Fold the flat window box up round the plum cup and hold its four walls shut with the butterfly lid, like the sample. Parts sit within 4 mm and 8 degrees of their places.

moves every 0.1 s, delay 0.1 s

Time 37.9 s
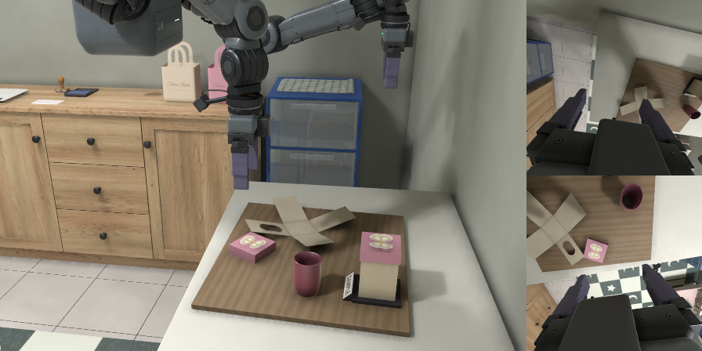C522 R493598494500600500485500401094e443478470 L579571580500600500485500401094e507547624

hold
R500498500 L500498500
R500494500e500494500 L500494500e500494500
R500488500e501488500 L500488500e500487500
R500483500e501482500 L501483500e500482500
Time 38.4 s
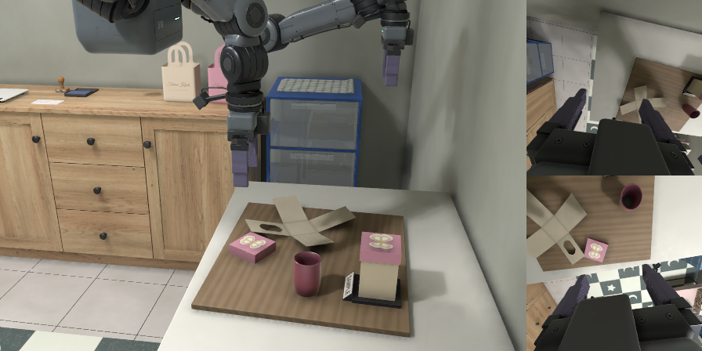C522 R493596494500600500485500401094e443477470 L579569580500600500485500401094e507546624

R500478500e499479500 L500478500e500479500
R500474500e497476500 L500473500e501476500
R500475500e498477500 L500474500e501477500
R500478500e500479500 L500479500e500479500
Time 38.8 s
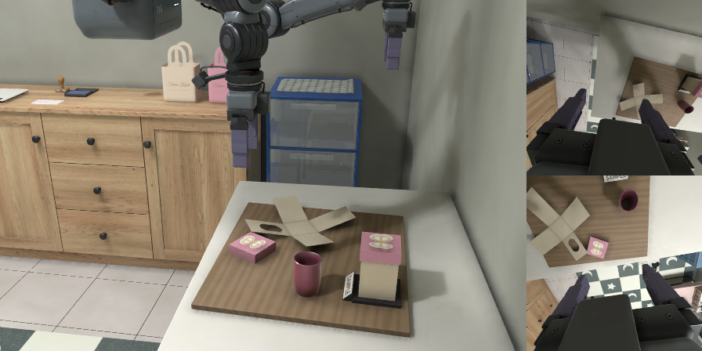C522 R493586494500600500485500401094e442468470 L579558580500600500485500401094e507537624

R500480500e500479500 L500481500e500480500
R500480500e500479500 L500480500e500480500
R500479500e500480500 L500479500e500479500
R500479500e500479500 L500479500e500479500
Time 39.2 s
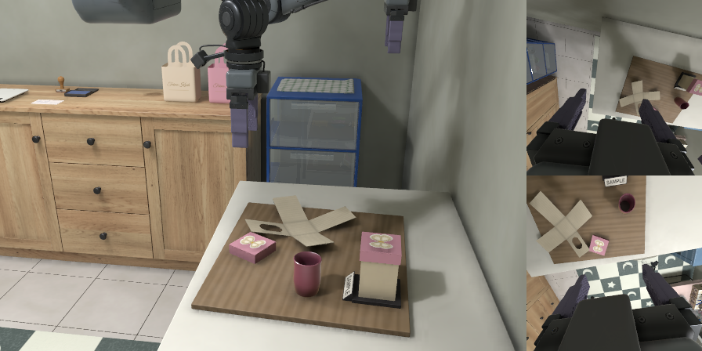C522 R493576494500600500485500401094e442459470 L579549580500600500485500401094e507528624

R500481500e501480500 L500481500e500480500
R500480500e500480500 L500480500e500480500
R500479500e500480500 L500479500e500480500
R500481500e500480500 L500480500e500480500
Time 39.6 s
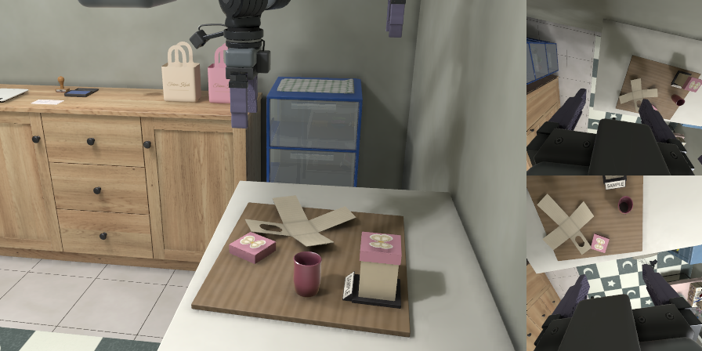C522 R493567494500600500485500401094e442450470 L579540580500600500485500401094e507519624

R500482500e501481500 L500481500e500480500
R500481500e501480500 L500481500e500480500
R500480500e500480500 L500480500e500480500
R500482500e501481500 L500482500e499481500
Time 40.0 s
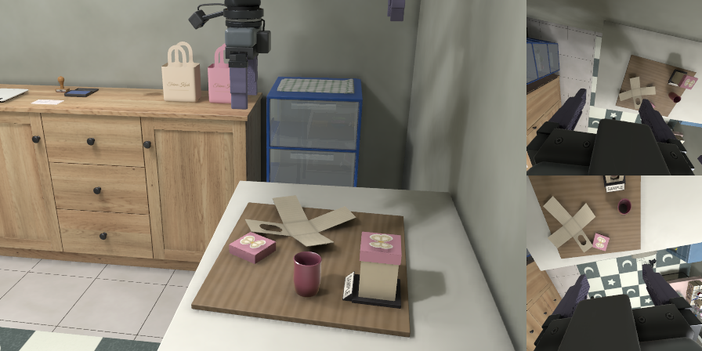C522 R493559494500600500485500401094e442441470 L579531580500600500485500401094e507510624

R500487500e503484499 L500487500e499484501
R500493500e503491500 L500494500e499491501
hold
hold
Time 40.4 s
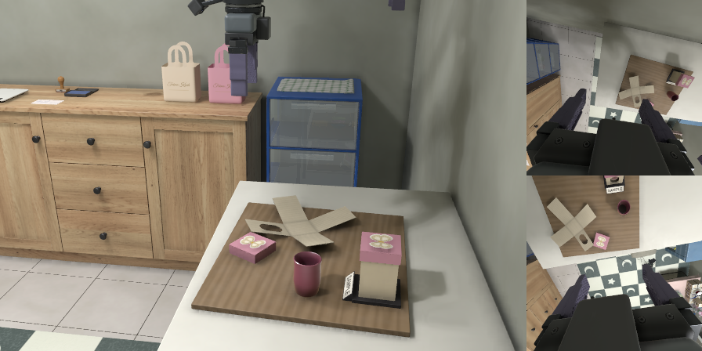C522 R493554494500600500485500401094e443434470 L579527580500600500485500401094e507503624

hold
hold
hold
L501500500
L504501501500502498500
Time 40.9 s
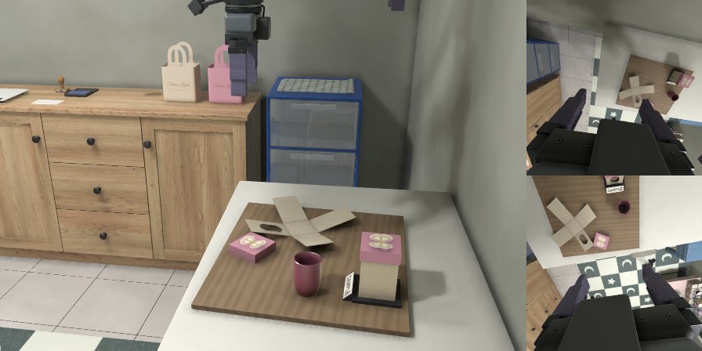C522 R493554494500600500485500401094e443434470 L579527580500600500485500401094e507503624

L509504503501506494500
L515508505501510489500
L521510505502514485500
L525512504503519482500
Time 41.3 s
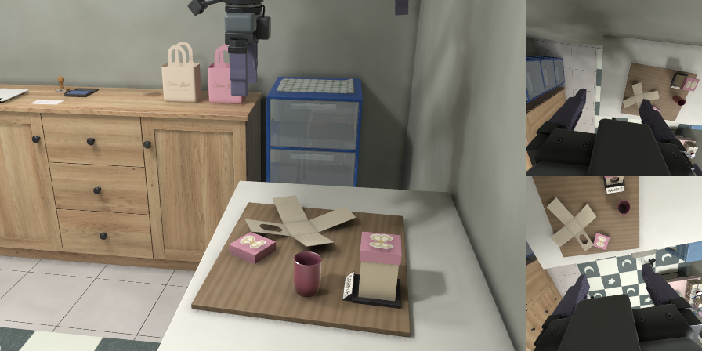C522 R493554494500600500485500401094e443434470 L585529581512599500474504404094e507506626

L525514501505524480500
L522516497507529478500
L516518490508535476500
L507524486509538476500e490532532
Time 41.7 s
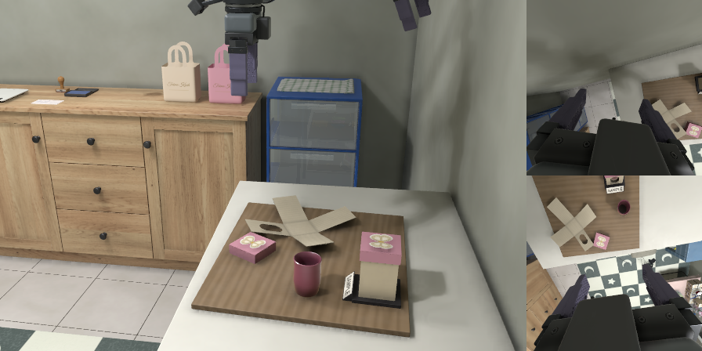C522 R493554494500600500485500401094e443434470 L596537580547588496438529427094e506517638

L498534487509536478500e487534539
L485545488508536480500e484533546
L466555485508538482500e480532551
L443564481507541486500e476529554
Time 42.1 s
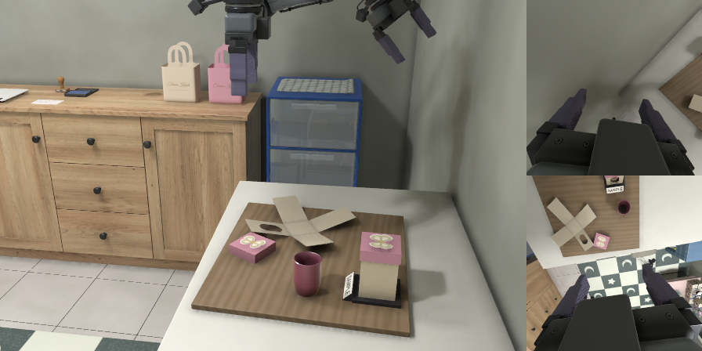C522 R493554494500600500485500401094e443434470 L589556574564573475423558474094e499531657

L420571480506544490500e473525554
L398574484504545495500e471520554
L379573491501545500500e469515553
L365566501498543504500e468509551
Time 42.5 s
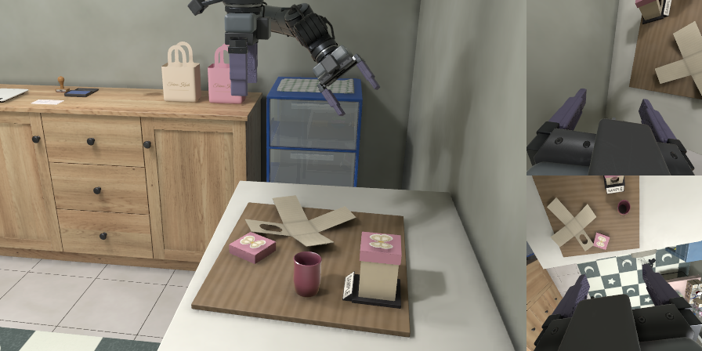C522 R493554494500600500485500401094e443434470 L553584567547570446428566523094e490539675

L358554511495540508500e469504548
L357539520493536511500e471500544
L365524526492531512500e474497539
L379511529491526513500e477495533
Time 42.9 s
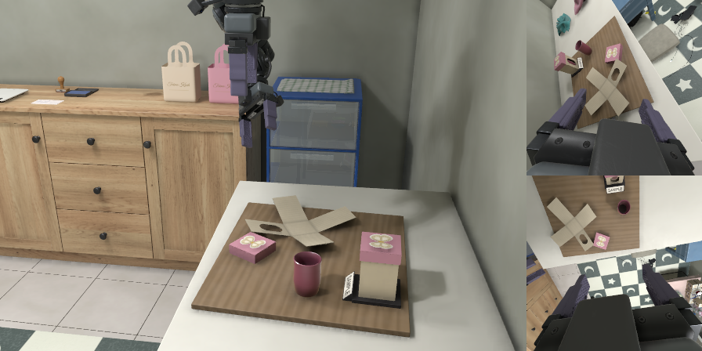C522 R493554494500600500485500401094e443434470 L485605575495566425446561557094e474541700

L397501529492521513500e481494527
L418494526493516511500e486493521
L440492520494511509500e490494515
L463493512496507506500
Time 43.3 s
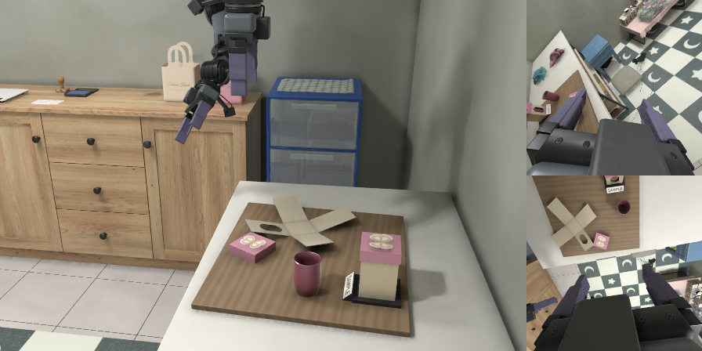C522 R493554494500600500485500401094e443434470 L447604586466554423451559564094e466538710

L483496506498503503500
hold
hold
hold
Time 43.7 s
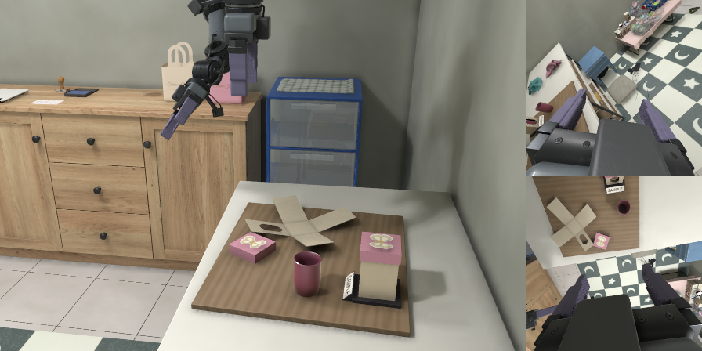C522 R493554494500600500485500401094e443434470 L442603588462552423451559564094e465538711

hold
hold
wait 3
R500501497
R499504492500499498500
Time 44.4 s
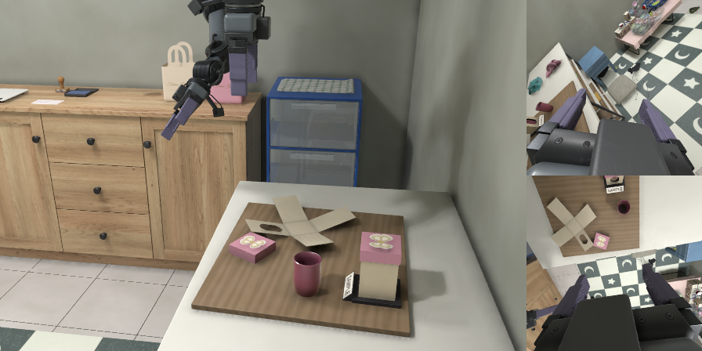C522 R493554493500600500485500401094e443434470 L443603588462552423451559564094e466538711

R498507487499499497500e486512491
R497510483499498497500e482518488
R495513480498498497500e480522487
R492517479498497497500e476526486
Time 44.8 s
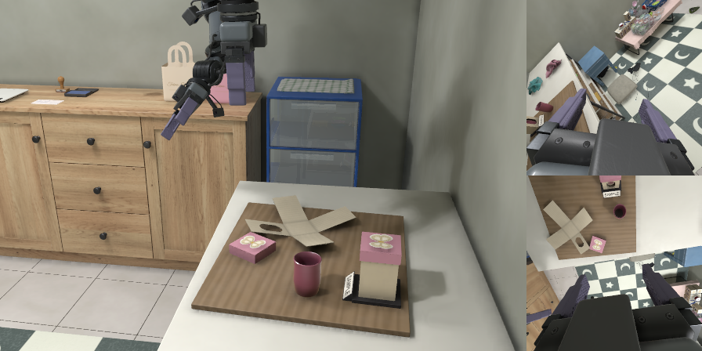C522 R492557487504600499487500401094e438439467 L443603588462552423451559564094e466538711

R489522479498496497500e475532487
R486527480498495498500e473537488
R483532484498494499500e473542490
R481536490498492500500e475545493
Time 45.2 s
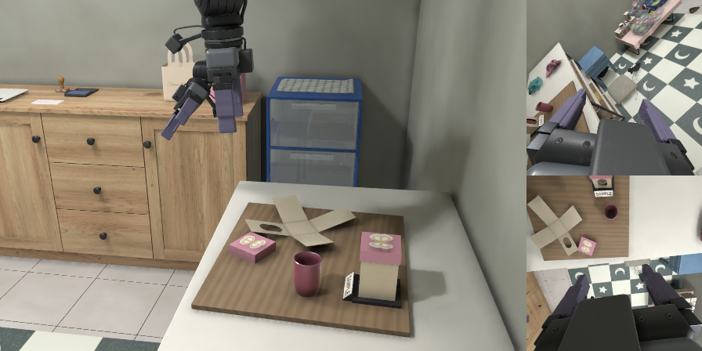C522 R487568478508600497494497400094e427453461 L443603588462552423451559564094e466538711

R480538497498491501500e475546496 L500500500
R480539503499490502500
R481540510500489502500e481550504
R482540516500489503500e486546506
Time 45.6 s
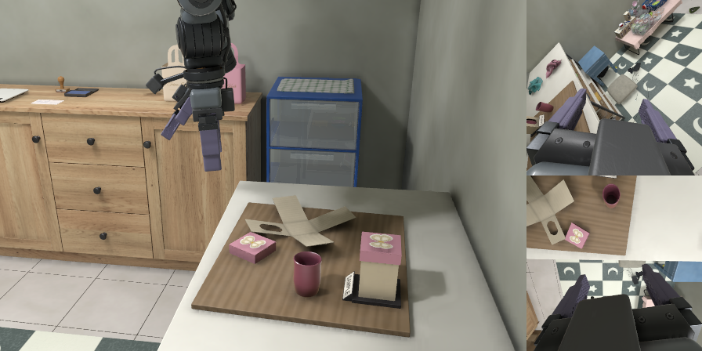C522 R478585478506600496509496400094e416474459 L443603588462552423451559564094e466538711

R486536520500488503500e490543508
R488532523501488503500e492541510
R489528523501489503500
R493523521501490502500
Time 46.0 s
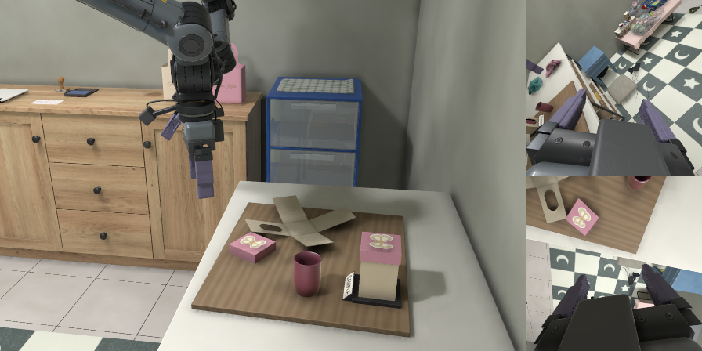C522 R471602488502600498529498404094e410497464 L443603588462552423451559564094e466538711

R495517518501492501500
R496511514501494501500
R498506508501497501500
hold
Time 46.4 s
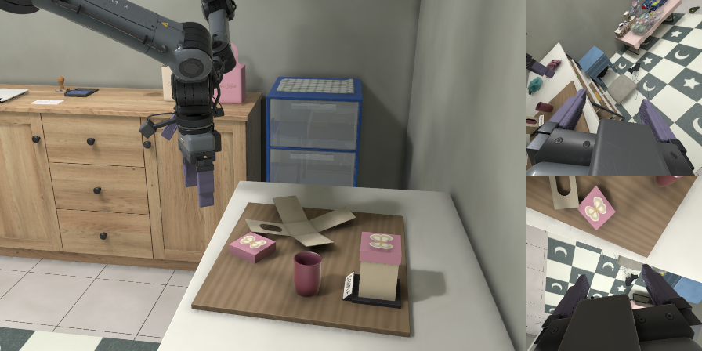C522 R470607494500600500537500407094e410503466 L443603588462552423451559564094e466538711

R500501500500500500500
hold
R500500500
hold
B505501497
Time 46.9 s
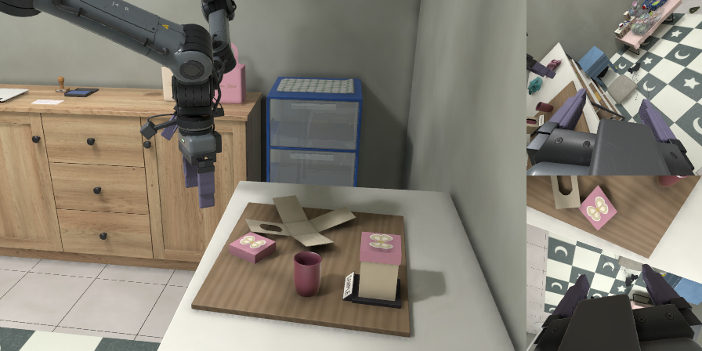C522 R470608495500600500538500407094e410504467 L443603588462552423451559564094e466538711

B514503492
B524505487
B533507482
B541508477
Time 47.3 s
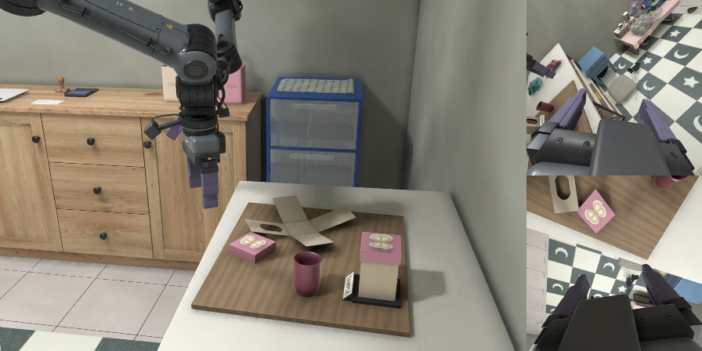C522 R474608494500600500535500406094e415504467 L449603588460552424453559565094e479538710

B549510472
B555511469
B560512466
B563512464
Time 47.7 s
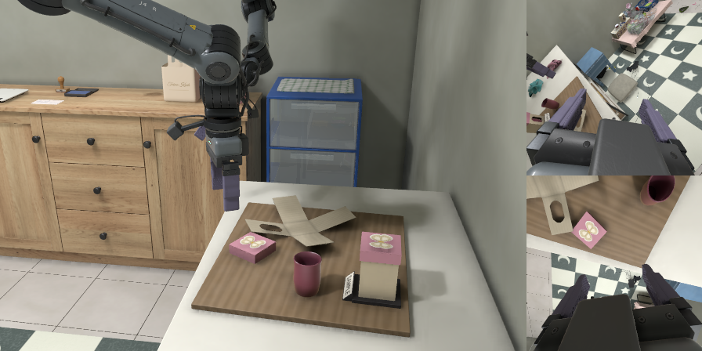C522 R487608490500600500526500404094e426504469 L471603586454552428459559569094e513538705

B565512463
B566512463
B565512464
B563512465
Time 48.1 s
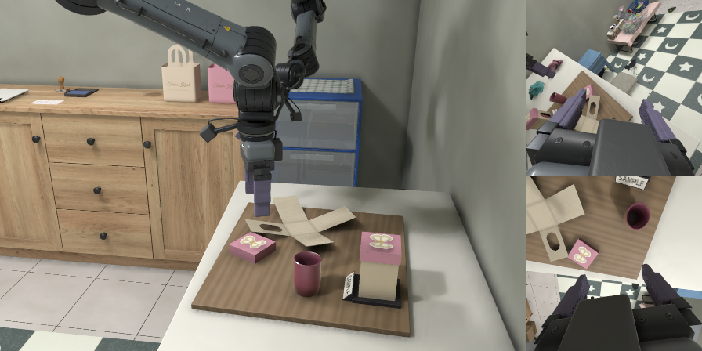C522 R501608485500600500517500401094e436504470 L494603582447552433466559573094e543538697

B559511466
B554510469
B547509473
B539508478
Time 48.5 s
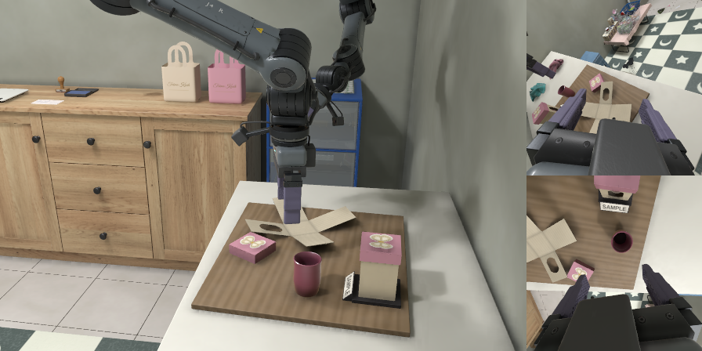C522 R515608477500600500506500400094e449504470 L518603574440552439474559576094e578538684

B531507483
L499500500 B522505488
B512503493
hold
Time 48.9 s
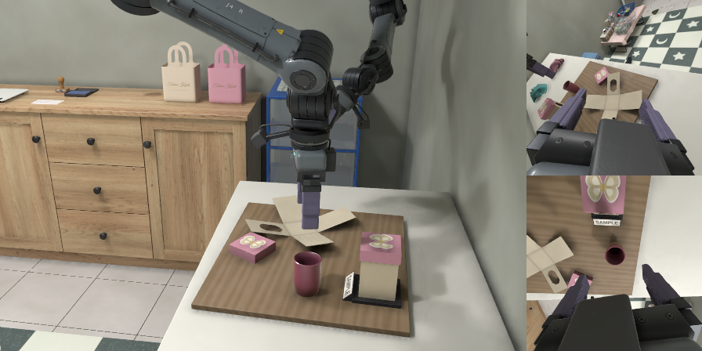C522 R523608473500600500501500400094e456504469 L532603569437552443478559578094e599538675

hold
hold
hold
hold
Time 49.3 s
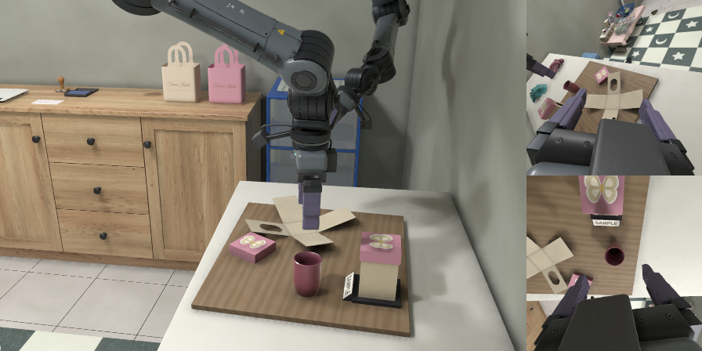C522 R522608473500600500500500400094e456504469 L531603569437552443478559578094e598538675

hold
R500519500500500500484
R501537500
R501544502
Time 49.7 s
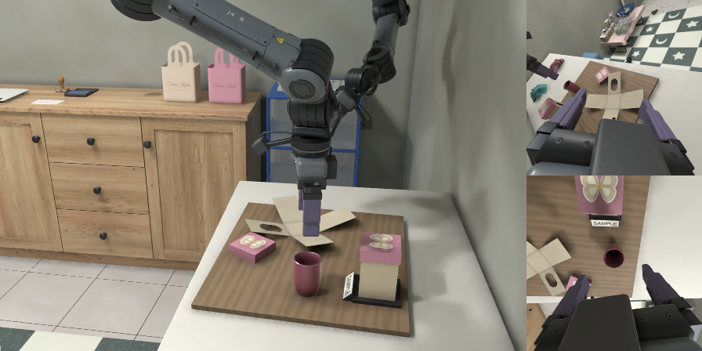C522 R522616473500600500500500400094e457510472 L531603569437552443478559578094e598538675

R501543500
R500542499
R501539500
R501529500
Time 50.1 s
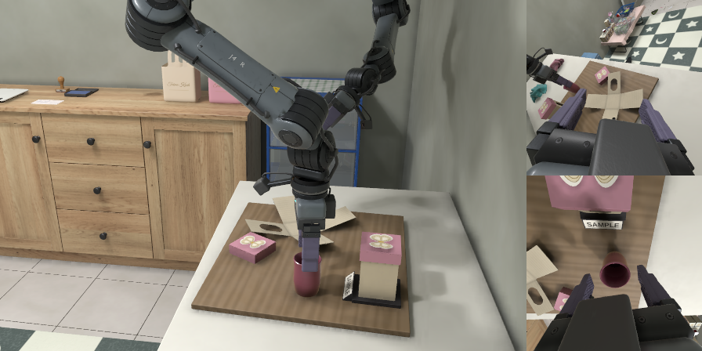C522 R523632473500600500500500400078e460519476 L532603569437552443478559578094e598538675

R500518500
R500508499
hold
hold
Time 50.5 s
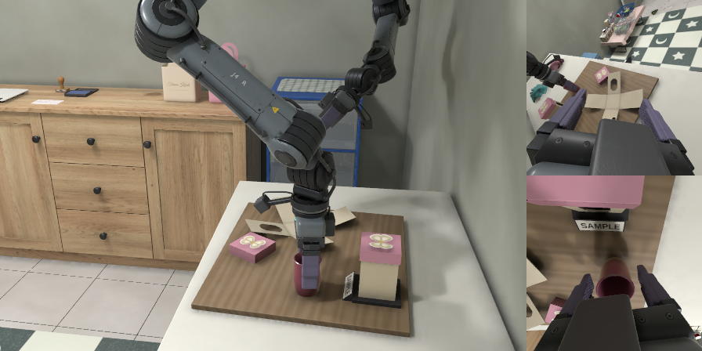C522 R523639473500600500500500400078e462524480 L532603569437552443478559578094e598538675

R499499501500500500471
hold
R500500500
hold
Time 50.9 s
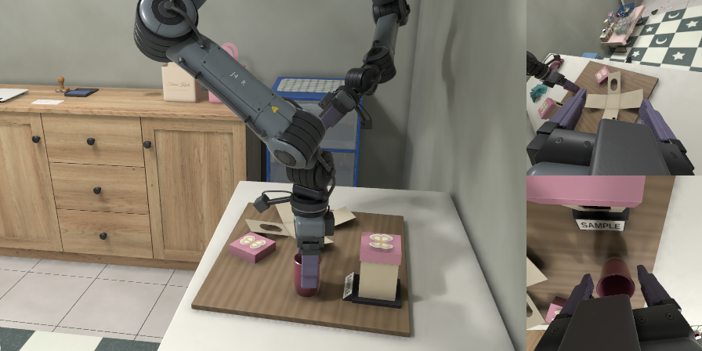C522 R523639473500600500500500400073e462524480 L532603569437552443478559578094e598538675

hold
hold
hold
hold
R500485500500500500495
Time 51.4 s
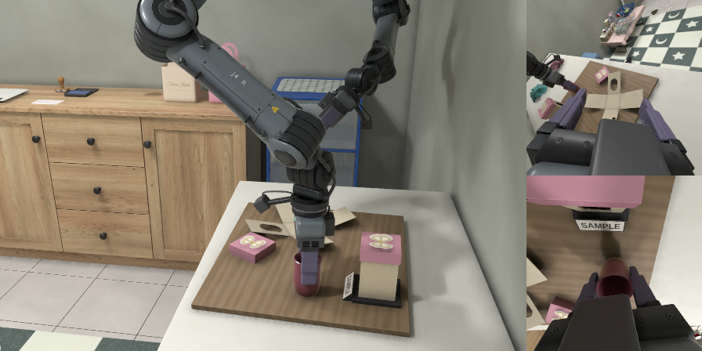C522 R523639473500600500500500400052e462524480 L532603569437552443478559578094e598538675

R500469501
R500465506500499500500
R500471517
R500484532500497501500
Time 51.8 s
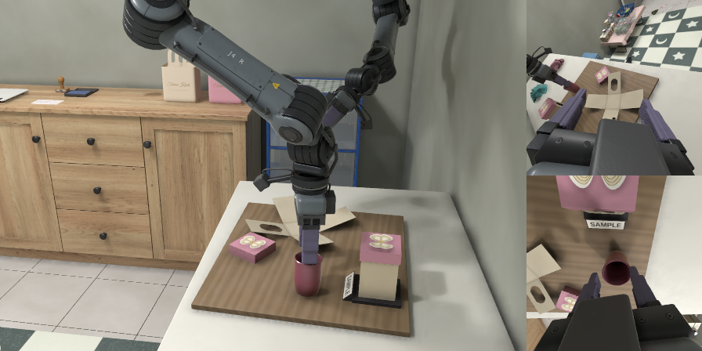C522 R523626476500600500501500400053e458517476 L532603569437552443478559578094e598538675

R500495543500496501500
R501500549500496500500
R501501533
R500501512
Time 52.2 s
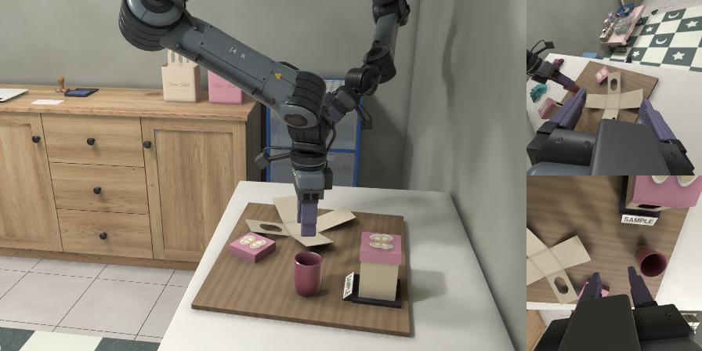C522 R523625494500600500507500400047e457520479 L532603570437552443478559578094e599538675

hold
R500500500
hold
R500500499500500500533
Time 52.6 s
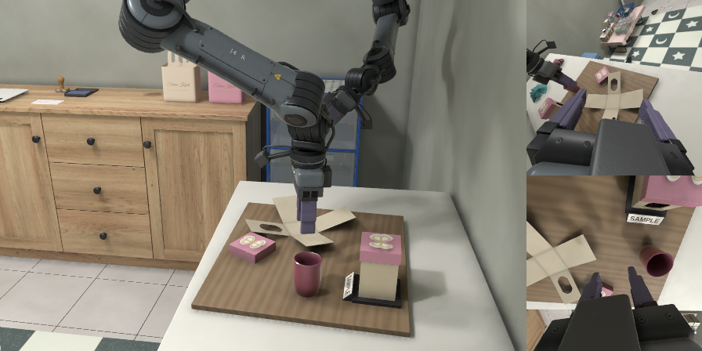C522 R523625494500600500506500400047e457520479 L532603569437552443478559578094e598538675

R500499491
R500498483500501500500
R500498476500502500500
R499498472500503500500
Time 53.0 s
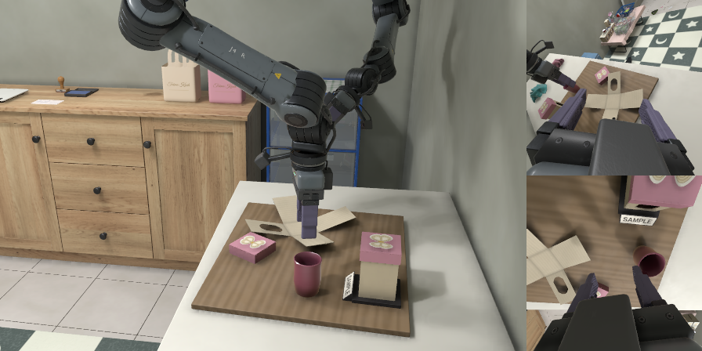C522 R523624489500600500505500400070e457519478 L532603569437552443478559578094e598538675

R499497469500503500500
R500498470
R500507475500501500500
R500517481500502500500
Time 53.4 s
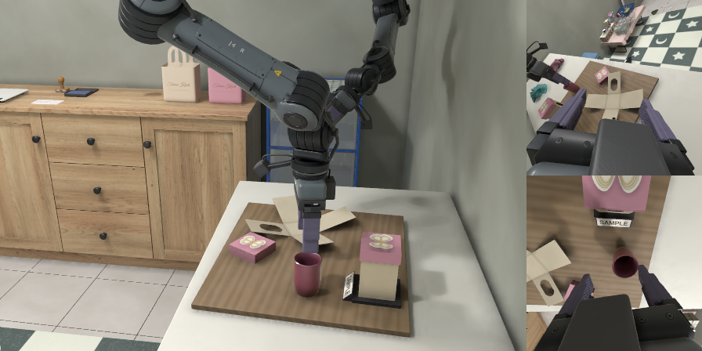C522 R523625475500600500502500400080e458516475 L532603569437552443478559578094e598538675

R499527490
R500532497500500500497
R500528501
R500519501
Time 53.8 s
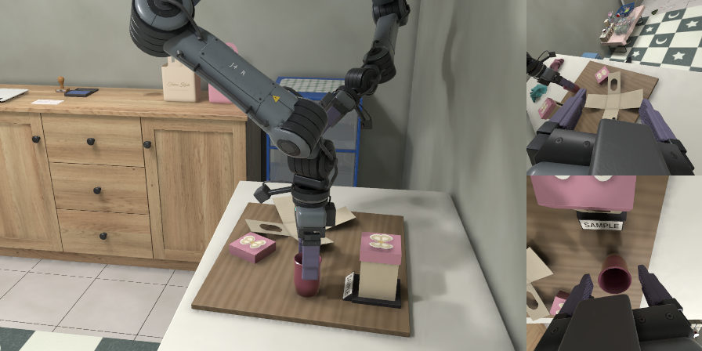C522 R523637473500600500501500400080e461523479 L532603569437552443478559578094e598538675

R500509499
hold
hold
R500500501500500500471
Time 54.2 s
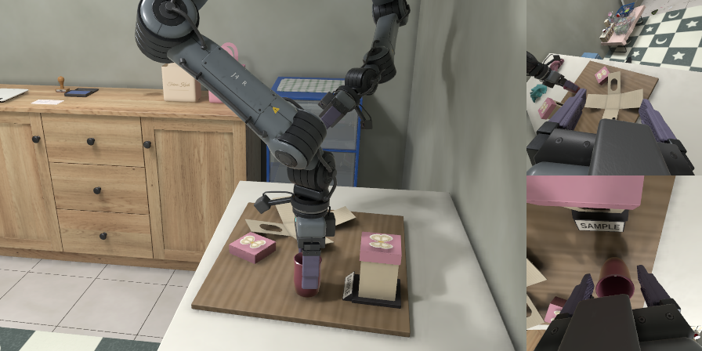C522 R523639472500600500501500400077e462525480 L532603569437552443478559578094e598538675

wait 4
R500500500500500500493
hold
hold
R500484500
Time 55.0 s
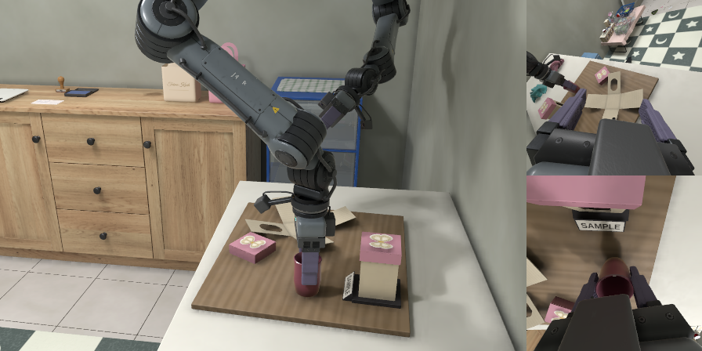C522 R523639473500600500501500400054e462525480 L532603569437552443478559578094e598538675

R500469501
R500465506500500500504
R500471517500499500500
R500483532500497500500
